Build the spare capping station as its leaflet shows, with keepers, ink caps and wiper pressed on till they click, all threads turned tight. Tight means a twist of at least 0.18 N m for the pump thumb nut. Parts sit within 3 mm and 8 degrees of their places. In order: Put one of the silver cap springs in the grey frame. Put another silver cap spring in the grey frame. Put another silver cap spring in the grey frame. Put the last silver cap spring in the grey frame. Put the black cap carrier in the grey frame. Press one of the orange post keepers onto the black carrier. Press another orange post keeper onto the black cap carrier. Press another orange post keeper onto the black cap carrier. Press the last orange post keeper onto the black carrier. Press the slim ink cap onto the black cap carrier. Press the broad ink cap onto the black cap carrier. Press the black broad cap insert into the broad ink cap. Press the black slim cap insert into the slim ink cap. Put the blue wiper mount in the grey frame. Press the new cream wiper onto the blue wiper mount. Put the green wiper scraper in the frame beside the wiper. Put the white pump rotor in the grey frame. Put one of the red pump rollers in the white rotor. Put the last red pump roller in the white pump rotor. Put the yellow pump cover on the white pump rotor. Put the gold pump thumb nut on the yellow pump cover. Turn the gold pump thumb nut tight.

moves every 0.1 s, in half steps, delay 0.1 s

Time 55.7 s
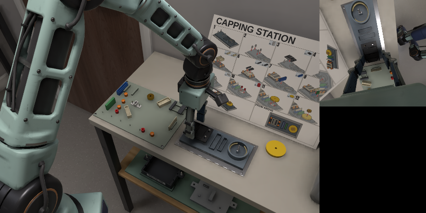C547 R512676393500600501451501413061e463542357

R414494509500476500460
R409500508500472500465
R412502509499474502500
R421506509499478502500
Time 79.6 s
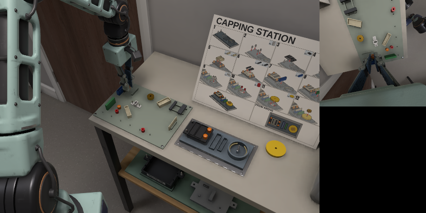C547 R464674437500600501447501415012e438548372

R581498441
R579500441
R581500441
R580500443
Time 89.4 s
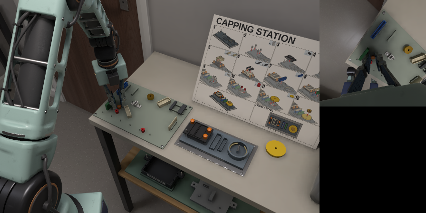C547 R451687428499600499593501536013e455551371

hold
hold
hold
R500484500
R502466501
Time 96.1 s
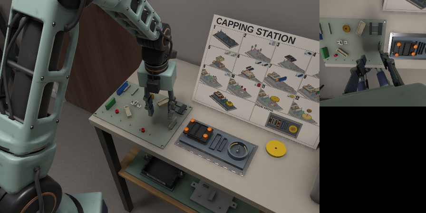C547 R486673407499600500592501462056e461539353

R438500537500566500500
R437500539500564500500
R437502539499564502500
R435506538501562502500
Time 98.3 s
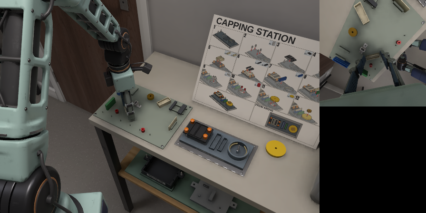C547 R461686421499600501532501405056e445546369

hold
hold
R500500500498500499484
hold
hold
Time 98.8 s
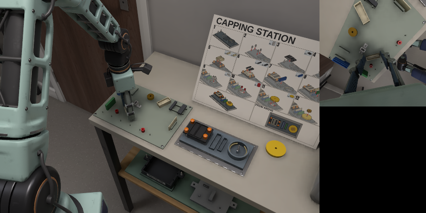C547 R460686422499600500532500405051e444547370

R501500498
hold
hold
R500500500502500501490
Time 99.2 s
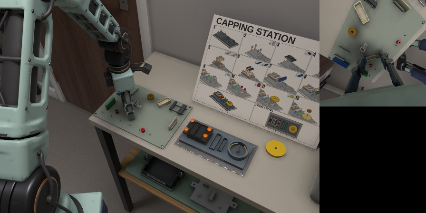C547 R460686421499600500532500405047e444547370

hold
R500502500500500500500
hold
hold
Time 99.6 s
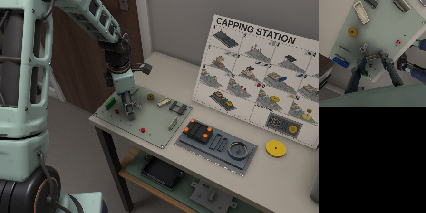C547 R460686421499600500532501405047e444547369

hold
hold
R500484500e505492489
R502466499500502500500
R515446492500510500500
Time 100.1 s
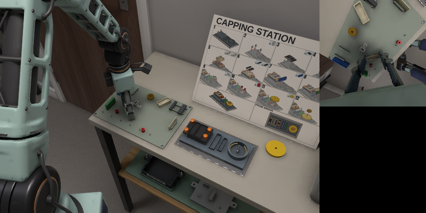C547 R460684421499600500532501405047e445545367

R531440484500520500500
R558452470500530500500
R580472460498538499500
R591488455499542502500
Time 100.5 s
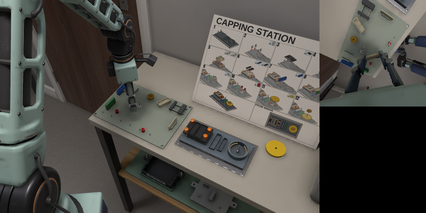C547 R470673417500600501514501401047e447539360

R591498455500544500500
R591500455499544498500
R589500456499544498500
R589500456500544500500
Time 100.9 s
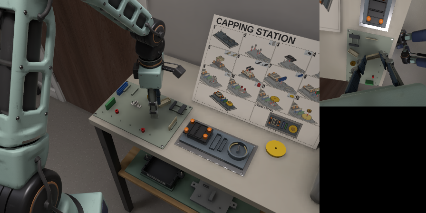C547 R490672407500600501481501402047e453539358

R587502456500540500500
R580502458500534500500
R570502465501526498500
R553506473499518498500
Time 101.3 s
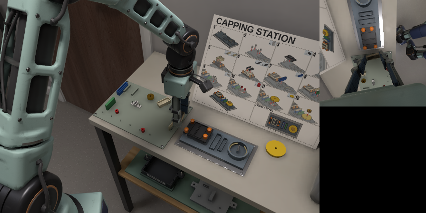C547 R509672398499600501454501411047e461541357

R539510480498514499500
R522514489
R507516498
R500514500501500498500
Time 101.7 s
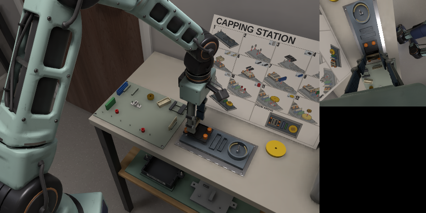C547 R516675394499600500447500416047e464544358

hold
R498502499
hold
hold
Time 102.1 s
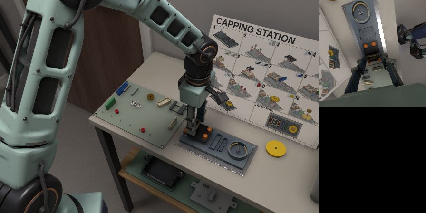C547 R516676394500600501446501416047e464544358

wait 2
R502502501
R499506502
R499506502
R500504500
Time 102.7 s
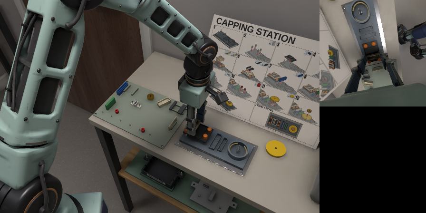C547 R516677394500600501446501416047e465544359

R500504500
R500504500
R500504500
hold
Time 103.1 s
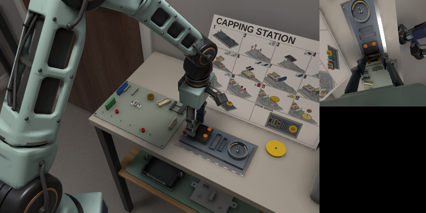C547 R516678395500600501446501416047e465545359

hold
R500502500
R500504500
R500508500
R500512500
R500516500
R500516500
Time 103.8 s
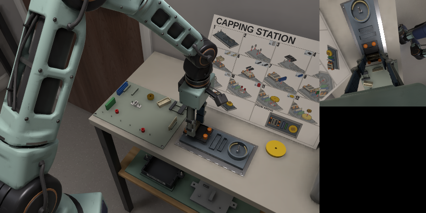C547 R516678394500600501446501416047e465545359

hold
hold
R500512500
R500506500
R500500500
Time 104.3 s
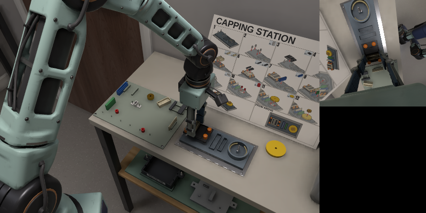C547 R516678394500600501446500416047e465545359

R500496500
R500494500
hold
hold
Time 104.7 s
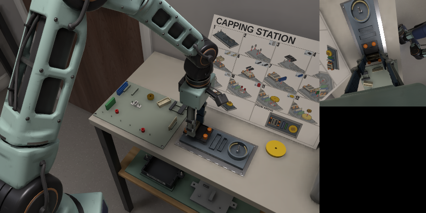C547 R516678394500600500447500416047e465545359

R500496500501500498510
R500496500501500498505
hold
hold
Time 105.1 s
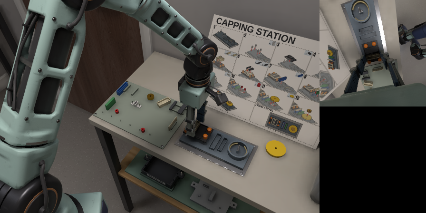C547 R516677394500600501447501415052e465545359

hold
hold
R495488505500502500500
R489478516500506500500
R475480539500512500500
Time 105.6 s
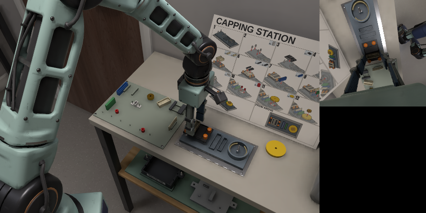C547 R515675396500600501445501417052e463544359

R461488560500518500504
R451496573500526500500
R447500579500530500500e468516535
R444502582500532500500
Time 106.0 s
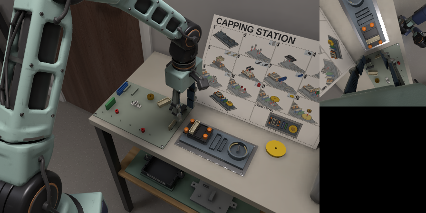C547 R504673411500600501430501428056e456546365

R447502581500532500500
R451508573500528500500
R458514563502522501500
R471524544502516501500
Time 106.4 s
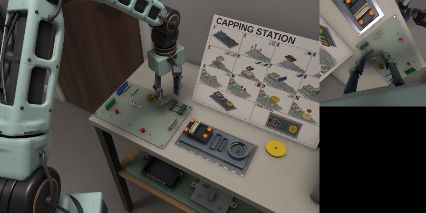C547 R493675427500600500417500444056e448551373

R485530525502510501500
R492528512
R497522503
R500514500
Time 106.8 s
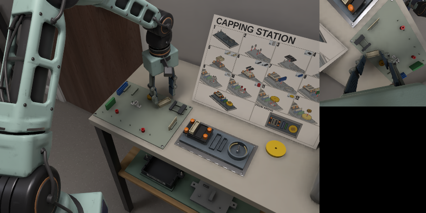C547 R491681430500600501414501448056e448555377

R500508500
R500504500
R500502500500502500500
hold
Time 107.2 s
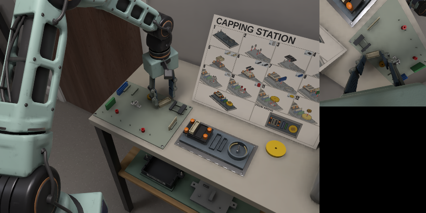C547 R491682430500600501414501449056e448556377

R500500500500500500500
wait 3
R500508500
R500516500
R500518500
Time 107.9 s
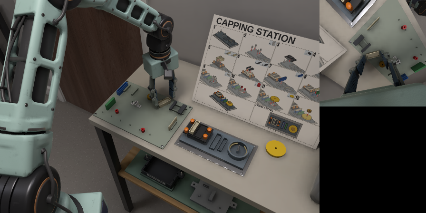C547 R491683430500600501414501449056e448557378

R500514500
R500510500
R500506500
hold
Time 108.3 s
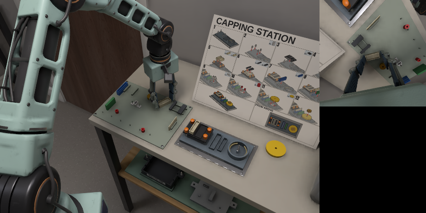C547 R491686430500600501414501449056e449558379

hold
R500500500500498500484
hold
hold
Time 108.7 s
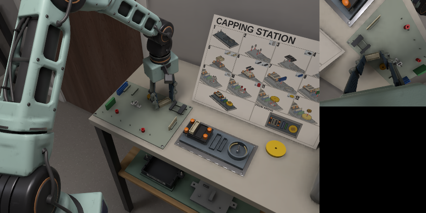C547 R491686430500600501415501448050e449558379

hold
hold
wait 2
R500500500500500500490
hold
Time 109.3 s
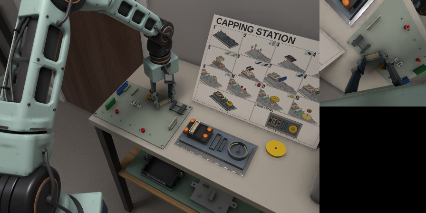C547 R491686430500600501415501448047e449558379

hold
hold
hold
R500484500
R502466499
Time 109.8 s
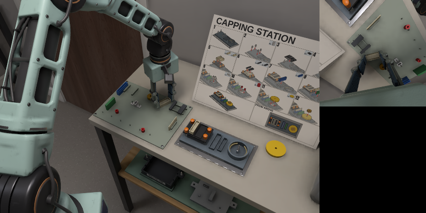C547 R491685430500600501415501448047e449557378

R510448488500494500500
R518440474500486500500
R534450451500480500500
R550468431498476501500
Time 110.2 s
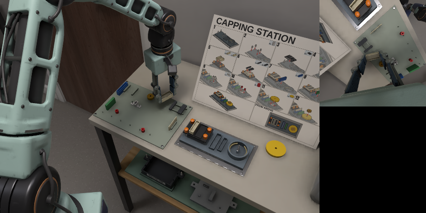C547 R495674424501600502420502440047e449549371

R559488421498474501500
R559498421500472500500
R557500422500472500500
R554500424498474499500
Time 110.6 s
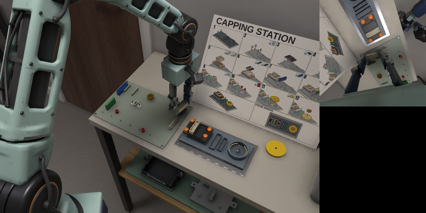C547 R508672407500600501434501425047e458545363

R551502429498478499500
R544504439500484500500
R536506454500488500500
R526512466498492499500
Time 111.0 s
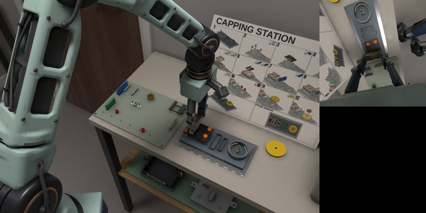C547 R518673394500600501445501417047e465543357

R513516483
R504516495
R500512500
R499506502
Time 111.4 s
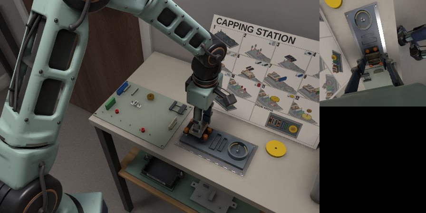C547 R520676392500600500446500416047e467545358

R499502502
hold
R500502500
hold
hold
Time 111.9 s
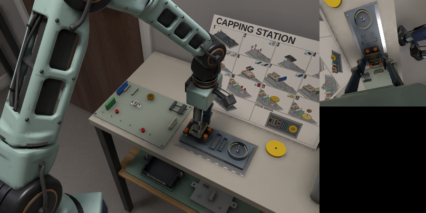C547 R520676392500600501446500416047e467545358

hold
R500502500500498500500
R500506500
R500508500
R499506502
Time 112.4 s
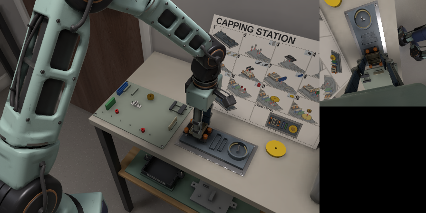C547 R520677392500600500447500415047e467545358

hold
R500500500
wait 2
R500502500
R500504500
R500508500
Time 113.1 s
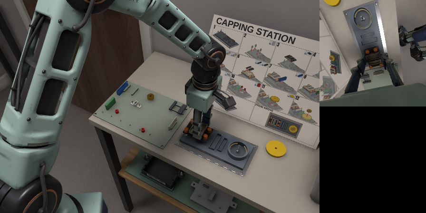C547 R520678392500600501447501415047e468546359

R500512500
R500514500
R500516500
hold
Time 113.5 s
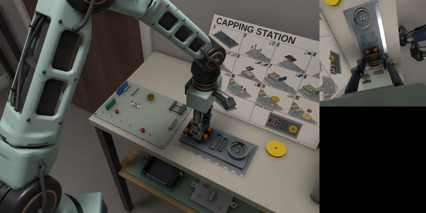C547 R520678392500600501447501415047e468546359

hold
R500510500
R500504500
R500500500
R500494500
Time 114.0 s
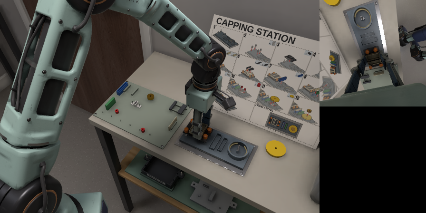C547 R520678392500600501447501415047e468546358

hold
hold
R500494500500500500510
R500494500500500500505
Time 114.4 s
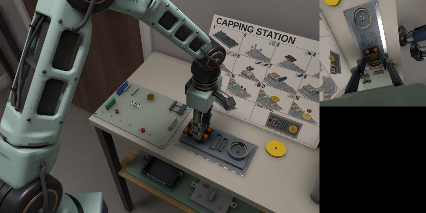C547 R520678392500600501447501415047e468546358

hold
R500500500
hold
hold
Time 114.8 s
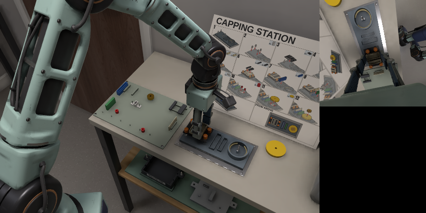C547 R520677392500600501447501415052e467545358

hold
R495488509500490500500
R492478521500476500500
R488480536500458500500
R483490547500442500469
